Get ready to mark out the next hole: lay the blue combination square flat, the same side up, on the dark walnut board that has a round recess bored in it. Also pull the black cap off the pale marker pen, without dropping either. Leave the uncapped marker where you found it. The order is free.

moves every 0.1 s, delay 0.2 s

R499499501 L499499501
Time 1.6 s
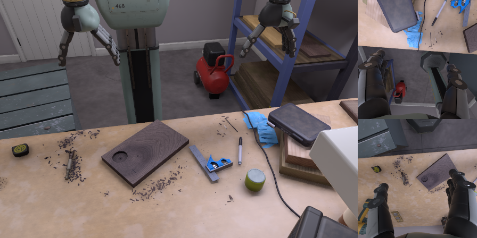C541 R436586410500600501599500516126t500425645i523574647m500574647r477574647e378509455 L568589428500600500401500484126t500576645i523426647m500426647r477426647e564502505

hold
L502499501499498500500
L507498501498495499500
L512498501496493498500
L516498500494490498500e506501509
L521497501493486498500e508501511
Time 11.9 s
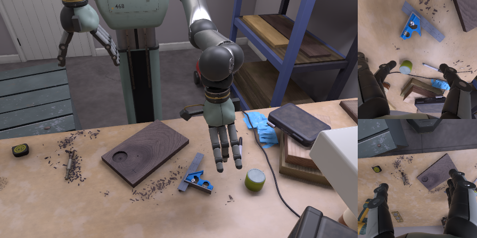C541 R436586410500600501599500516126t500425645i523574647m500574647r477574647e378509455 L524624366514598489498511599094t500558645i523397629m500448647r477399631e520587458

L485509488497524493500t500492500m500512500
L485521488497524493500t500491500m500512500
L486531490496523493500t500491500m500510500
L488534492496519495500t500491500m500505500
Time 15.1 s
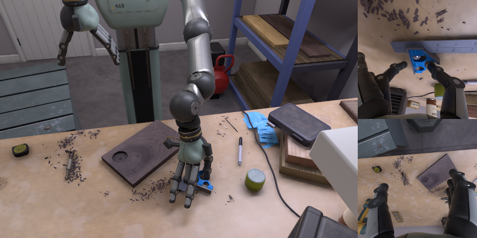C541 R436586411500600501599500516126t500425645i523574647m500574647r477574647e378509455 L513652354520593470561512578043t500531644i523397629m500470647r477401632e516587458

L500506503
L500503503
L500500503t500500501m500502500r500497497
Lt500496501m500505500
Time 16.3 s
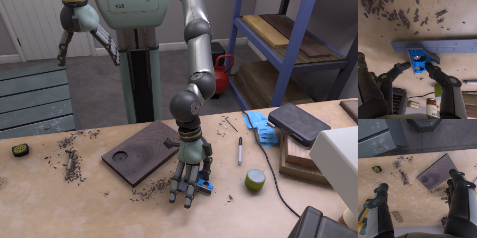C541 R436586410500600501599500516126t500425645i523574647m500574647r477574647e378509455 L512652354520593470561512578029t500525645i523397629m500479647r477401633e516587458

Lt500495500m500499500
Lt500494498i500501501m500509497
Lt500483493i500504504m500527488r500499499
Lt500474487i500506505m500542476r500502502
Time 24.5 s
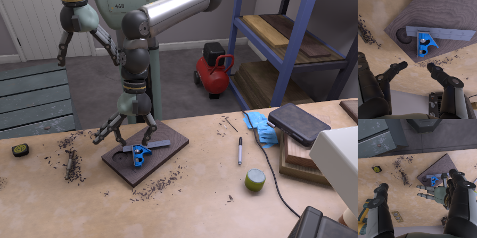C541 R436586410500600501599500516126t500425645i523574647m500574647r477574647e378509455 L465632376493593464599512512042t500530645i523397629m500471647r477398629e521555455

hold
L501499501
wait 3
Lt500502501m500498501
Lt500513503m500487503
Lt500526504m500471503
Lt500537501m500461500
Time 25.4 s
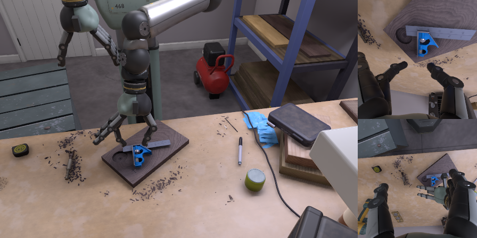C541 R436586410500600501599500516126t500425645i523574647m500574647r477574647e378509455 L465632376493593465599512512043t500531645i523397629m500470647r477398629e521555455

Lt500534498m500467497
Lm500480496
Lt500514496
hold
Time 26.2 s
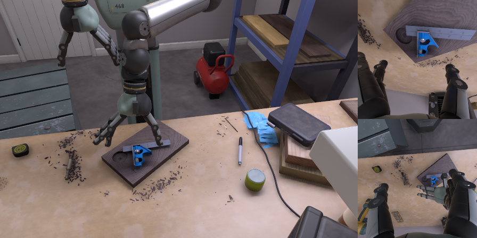C541 R436586410500600501599500516126t500425645i523574647m500574647r477574647e378509455 L465632376493593465599512512126t500574646i523397629m500427647r477398629e521555455

L519500491489484512500t500490500m500510500
L522500489487481514500t500490500m500510500
L522499488486480515500t500492500m500511500
L522500488486480514500t500494499m500511499e532518511
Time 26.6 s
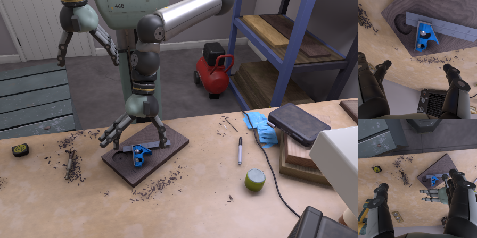C541 R436586410500600501599500516126t500425645i523574647m500574647r477574647e378509455 L471632372489588453593526526112t500566645i523397629m500437647r477398629e533559457

L521500489486480514500t500494499m500511499e526519512
L522500491486479514500t500494499m500510499e522520512
L525500494487478513500t500493500m500511495e517518511
L528501499489476512500t500492500m500511491
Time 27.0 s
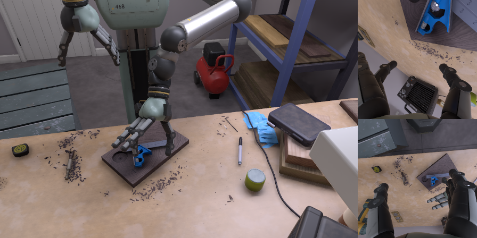C541 R436586410500600501599500516126t500425645i523574647m500574647r477574647e378510455 L480632366488573433573552544091t500558645i523397629m500449646r477398629e547567462

L530499504491475510500t500491500m500512487
L531499509493474509500t500491497m500511488
L533499513494473508500t500491494m500510493
L534499514495473508500t500491491m500510497
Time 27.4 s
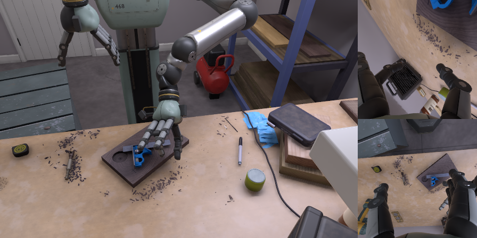C541 R436586410500600501599500516126t500425645i523574647m500574647r477574647e378510455 L492632364502560420543572555069t500550645i523397629m500464638r477398629e554574466

L534499514495473507500t500491488m500506499e496522503
L535499514496473507500t500490488m500506499e491524502
L534499514496473508500t500490492m500505500
L533500513498473509500t500492496m500504500
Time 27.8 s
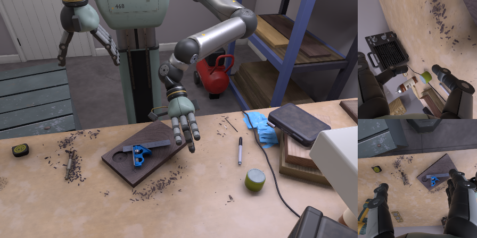C541 R436586410500600501599500516126t500425645i523574647m500574647r477574647e378509455 L508632369527556421509580559046t500539637i523397629m500475631r477398629e555584469

L531500512500474510500t500493499
L527501510502477512500t500494501
L521502508504481514500
L518502506506484516500t500496499i500502501m500505498r500501501
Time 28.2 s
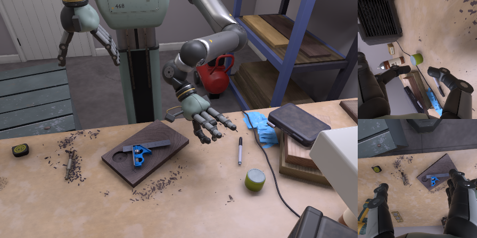C541 R436586410500600501599500516126t500425645i523574647m500574647r477574647e378509455 L523631374547559434473580553031t500528628i523397629m500480631r477398629e548599471

L517503506507485517500t500499500i500500499m500501500r500500499e468521502
L518504506508485519500t500497500i500499499m500499500e472515501
L518504506509485521500t500497499i500500501m500504498r500501500e478505497
L519503506509485522500t500498500i500499500m500498500r500496496e485496493
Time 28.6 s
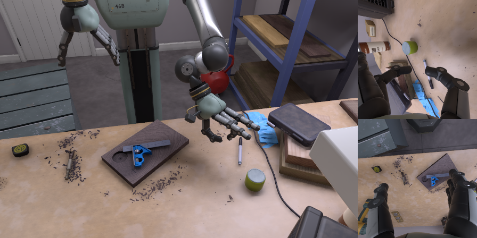C541 R436586410500600501599500516126t500425645i523574647m500574647r477574647e378509455 L533633376546575453442566548024t500524629i523399630m500482630r477398630e534610472

L519503505508485521500r500496496
L519505505507485521500r500496496
L518509505507485520500r500496496
L515512504506488516500r500496496
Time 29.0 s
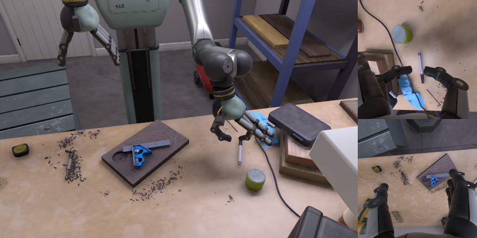C541 R436586410500600501599500516126t500425645i523574647m500574647r477574647e378509455 L541636378526593474415535539023t500522629i523397629m500481630r477401632e525610470

L508513503503494508500r500496496
L502512503
L499507502
L499502501
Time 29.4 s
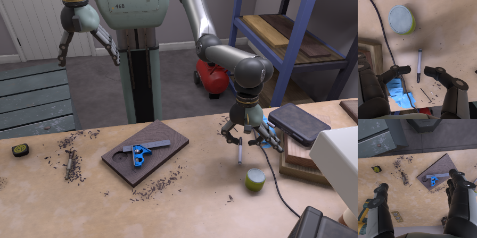C541 R436586410499600501599500516126t500425645i523574647m500574647r477574647e378509455 L547642379507599486404511527025t500522629i523397629m500480630r477402633e528604467

Lr500496496
hold
L499499502
hold
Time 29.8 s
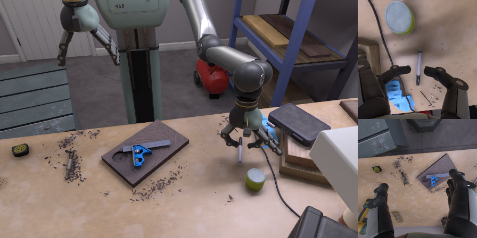C541 R436586410500600501599500516126t500425645i523574647m500574647r477574647e378509455 L547644379507599486404511526025t500522629i523397629m500480630r477402633e529605468

Lr500496496
hold
L499499502500500501500
hold
Ri500504499r500504499 L500498501500500500500r500496496
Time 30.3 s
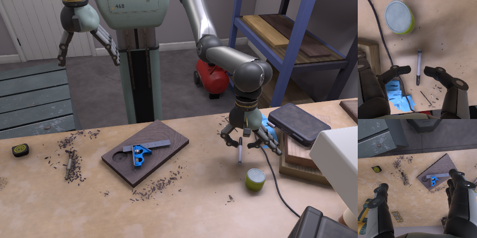C541 R436586410500600501599500516126t500425645i523574647m500574647r477574647e378509455 L547644379507599485404511527025t500522629i523397629m500480630r477402633e529606468

Ri500512494r500512494
Ri500518490r500518490
Ri500519489r500519489
Ri500514491r500514491
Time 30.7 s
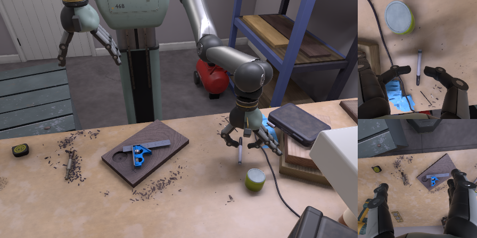C541 R436586410499600501599500516126t500425645i523580644m500574647r477580644e378509455 L547644379507599486404510526025t500522629i523397629m500480630r477403634e529605468

Ri500511492r500511492 L499499502r500496497
Ri500508493r500508493
hold
Rt500501500m500499500 Lr500496496
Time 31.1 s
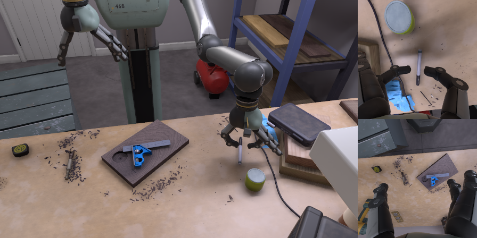C541 R436586410499600501599500516126t500424645i523598633m500574647r477598633e378509455 L547644379507599486404510526025t500522629i523397629m500480630r477402633e529605468

Rt500505500m500496500 L500503502
Rt500508500m500492500 L500509503500499500500r500496497
Rt500510500m500490500 L501516504500498500500
Rt500511500m500490500 L501520504
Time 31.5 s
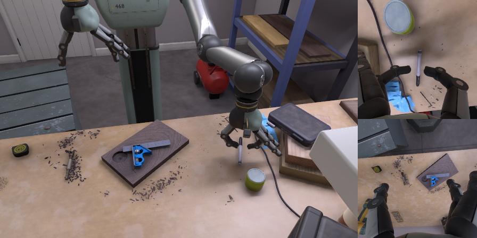C541 R436586410500600501599500516126t500427645i523602629m500571647r477602629e378509455 L547645379507599486404510526025t500522629i523397629m500480630r477401632e529606468

Rt500509500m500490500 L501517504500499500500r500499499
Rt500508500m500489500 L500513503
Rt500506499m500489499 L500510502
Rt500506499m500489499 L500508502
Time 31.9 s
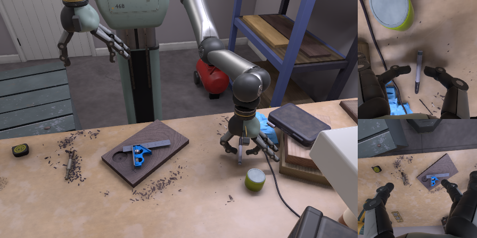C541 R436586410499600501599500516102t500439646i523602629m500559647r477602629e378509455 L547653380507599486404510524025t500522629i523397629m500480630r477397629e531609471

Rt500506499m500489498 L499508502e506498501
Rt500507500m500489494 L499508502e506498500
Rt500508500m500489490 L499506502e505498500
Rt500509499m500489486
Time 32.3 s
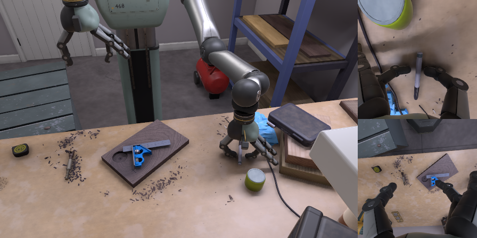C541 R436586410500600501599500516082t500445645i523602629m500545646r477602629e378509455 L547657380507599486404510524024t500521628i523397629m500480630r477398629e533609472

Rt500509496m500490489
Rt500509493m500490494 Lt500502503
Rt500509491m500491498 Lt500502504
Rt500510488m500496500
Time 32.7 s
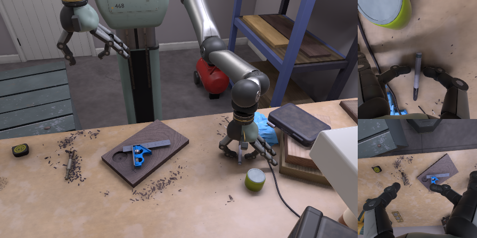C541 R436586410500600501599500516059t500455643i523602629m500531632r477602629e378509455 L547658380507599486404510524023t500520627i523397629m500480630r477398629e533609472

R501499501t500510490m500496500 Lt500503505
Rt500509493
R501499501t500508497
R501499501t500506499
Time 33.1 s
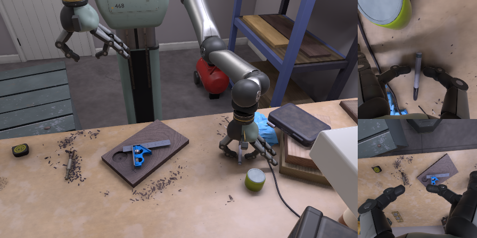C541 R436586410500600501599500516040t500467631i523602629m500525631r477602629e378510455 L547657380507599486404510524023t500520627i523397629m500480630r477398629e533609471

Rt500496503m500497499 Lt500504505
Rt500503501m500500499
R501500500500498500500t500503500 L501504502
R503502499500495501500m500501500e509494503 L500502502
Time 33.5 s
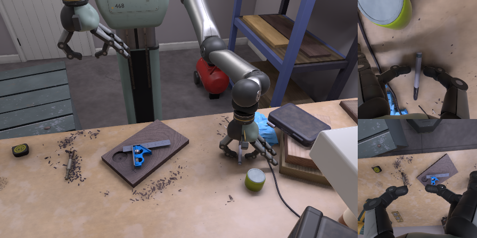C541 R436586411500600501599500516033t500471630i523602629m500522631r477602629e378509455 L547657380506599486404510524023t500521628i523397629m500480630r477398629e533609471

R505504497500490503500e517488506 L500501502t500499502m500502501
R507506496499483504500e524485508 Lt500496500m500504500
R508508495499477505500e529486508 Lt500495499m500505500
R509508494499475506500e530492504 L500501502m500505500
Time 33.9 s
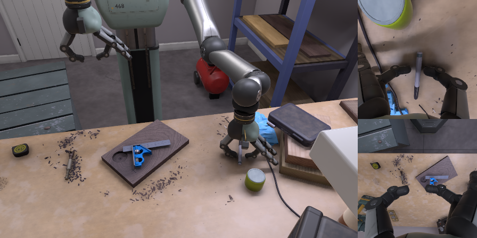C541 R438587409497600501596503528030t500475629i523602629m500523630r477602629e381507456 L547657380507599486404510524023t500521630i523397629m500480631r477398629e533609471

R510509493499474506500e528498500 Lt500497500m500505500
R509510494499473506500e526500499 Lt500498500m500505500
R508510494499473506500e525501500 Lt500498500m500505500
R509510494499473506500e525501501 Lt500497500m500505500
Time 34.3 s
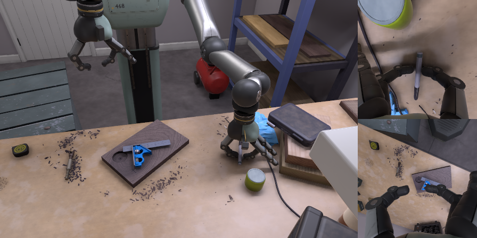C541 R441591406488599497578511561030t500475629i523602629m500523630r477602629e393503458 L547657380507599486404510524013t500516628i523397629m500486630r477398629e533609471

R509510494499474506500 Lt500497500m500505500
R509509494499474506500 Lt500496501m500501500
R508510494499473505500e513507496 L499498501t500500499m500503498
R508510494497473504500e506507494 L499494501t500498498i500503503m500506496r500504504
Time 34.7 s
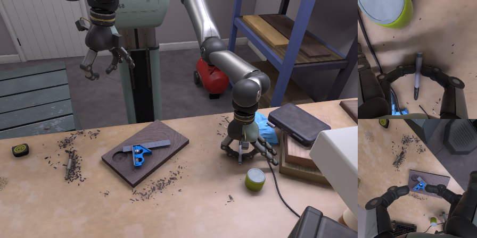C541 R445596402482598491546517587030t500475629i523602629m500523630r477602629e403502459 L547657380507599486404510524007t500515629i523397629m500490631r477398629e533609471

R508511494495473504500e502506495 L499490501t500497497i500507506m500509494r500506505
R508510495495473503500e496508493 L498484501i500508506r500506505
R507510496494474502500e491509491 L498479502t500495498i500507506m500508496r500506505
R506509495494474502500e490506493 L497470501i500506505r500506505
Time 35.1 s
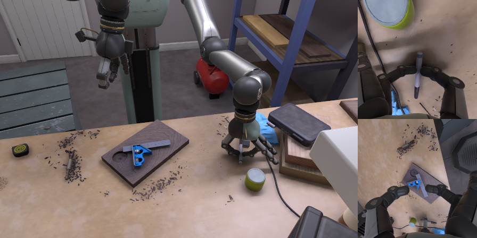C541 R449601399481596479506523597030t500475629i523602629m500523630r477602629e406504458 L548655380507599486404510524005t500514628i523401633m500492630r477401633e533609471

R506510494494473502500e489509491 L492464498499498501500i500507504r500507505
R507510494494474502500e487510491 L481465492498494504500t500494498m500508496
R507510494494474502500e489507494 L470470486498491507500
R507510494494473502500e490504496 L462477482497489508500m500509496r500504503
